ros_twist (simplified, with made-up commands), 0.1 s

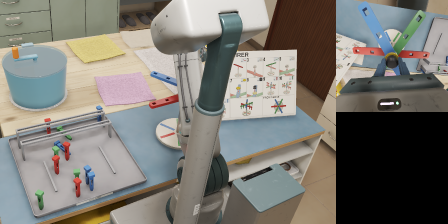R 516 -254 1097, 0 1 -100, -16 99 1, 33. Base. Camera -498 534 1901, 65 -46 -60, -51 -85 10

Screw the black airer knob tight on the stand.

twist: {linear: {x: 0.000, y: 0.000, z: 0.000}, angular: {x: 0.00, y: 0.02, z: -0.05}}
gripper: {position: 0.028}
cmd_vel: {linear: {x: 0.000, y: 0.000}, angular: {z: 0.00}}
